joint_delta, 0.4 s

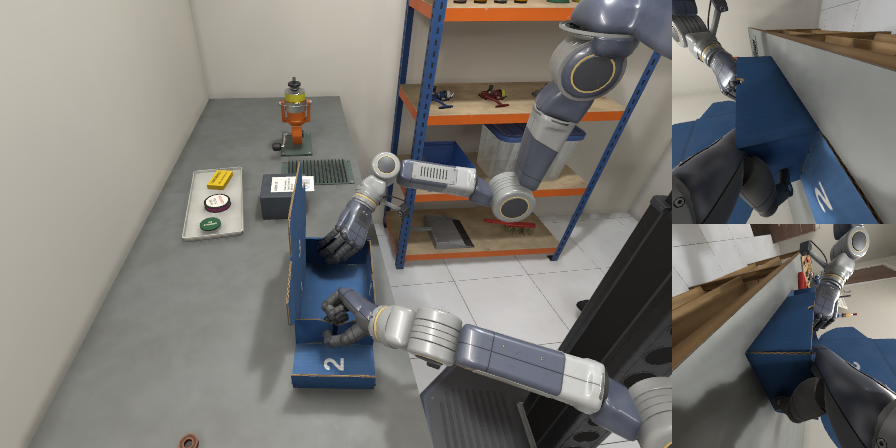R joints 12 13 -9 83 52 -68 -118, 530 -103 26, 65 11 -75, -8 99 7, 4, tips 11 33 124, 20 52 124, 4 53 124, -13 53 122, -28 54 110. L joints 75 16 -94 91 46 -32 -101, 533 102 29, 81 9 -58, -12 99 -1, 0, tips 15 -34 107, 20 -48 107, 7 -46 62, -10 -42 56, -22 -42 51. Torso joints 608. Base. Camera 487 532 616, 4 -79 -61, -100 -6 1

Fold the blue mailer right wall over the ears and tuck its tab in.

R502500503446533522436496t506524492i500493497m500497498r501496498l501499500 L493511488478538531467500t504486492i502511492m500501501r500500500l500500500 T497 B500500500
